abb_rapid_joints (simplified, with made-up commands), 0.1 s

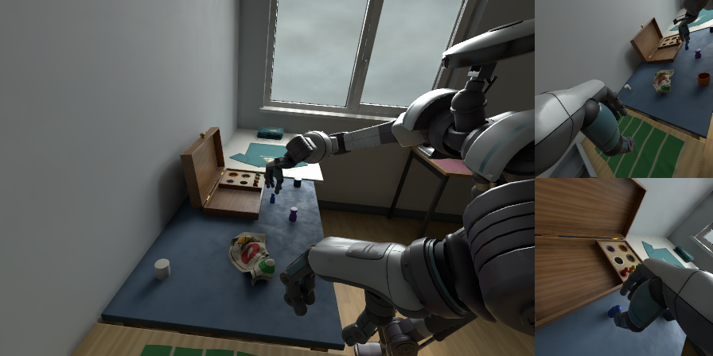R joints 73 50 -56 123 29 -115 106, 639 -271 865, 1 1 -100, 57 -82 0, 40, tips 21 28 153, 30 88 155, 5 88 155. L joints 72 108 -46 120 119 -45 -27, 534 490 1081, 7 -4 -100, -82 57 -8, 50, tips 21 -23 153, 30 -93 154, 6 -93 154. Torso joints 428. Base. Camera 626 728 1401, 4 -90 -44, -99 -8 7
T_ROB_R: MoveAbsJ [72.9,50.1,-55.8,123.5,28.9,-115.1,105.6], v10, fine, tool0;
T_ROB_R: g_MoveTo 39.6;
T_ROB_R: Set_thumb [21.2,28.0,153.4];
T_ROB_R: Set_index [29.8,88.3,154.5];
T_ROB_R: Set_middle [5.3,87.7,155.0];
T_ROB_L: MoveAbsJ [72.4,108.1,-45.9,119.9,118.5,-44.7,-26.7], v10, fine, tool0;
T_ROB_L: g_MoveTo 49.7;
T_ROB_L: Set_thumb [21.2,-23.0,153.1];
T_ROB_L: Set_index [29.7,-93.1,154.4];
T_ROB_L: Set_middle [6.0,-93.1,154.4];
Set_torso [428.0];
Set_base [0.0,0.0,0.0];

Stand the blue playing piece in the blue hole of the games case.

T_ROB_R: MoveAbsJ [72.6,50.2,-55.9,123.3,28.6,-114.6,105.6], v20, fine, tool0;
T_ROB_R: g_MoveTo 39.9;
T_ROB_R: Set_thumb [21.3,27.8,153.4];
T_ROB_R: Set_index [29.8,88.4,154.8];
T_ROB_R: Set_middle [5.3,87.7,154.9];
T_ROB_L: g_MoveTo 49.4;
T_ROB_L: Set_thumb [21.3,-23.2,153.1];
T_ROB_L: Set_index [29.7,-92.8,154.4];
